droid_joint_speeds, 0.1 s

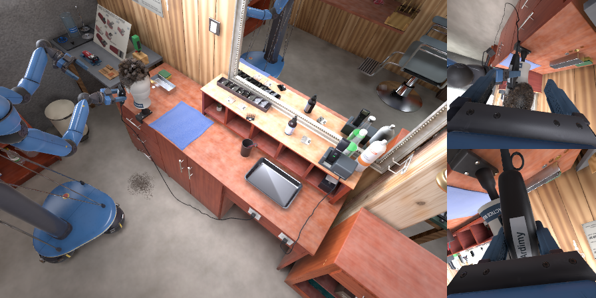R joints -23 17 88 -55 -59 72, 693 -131 956, 85 -41 -33, 49 84 24, 51. L joints 8 39 82 53 -107 -64, 657 129 1045, 16 -75 -64, 98 21 0, 94. Torso joints 655. Base. Camera -101 -1161 2095, 53 19 -83, 44 -90 7

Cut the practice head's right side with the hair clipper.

[0.05, 0.07, -0.07, 0.03, 0.04, -0.04, 0.56, 0.01, 0.00, 0.01, 0.01, -0.01, 0.00, 0.00, 0.000, 0.000, 0.000, 0.00]
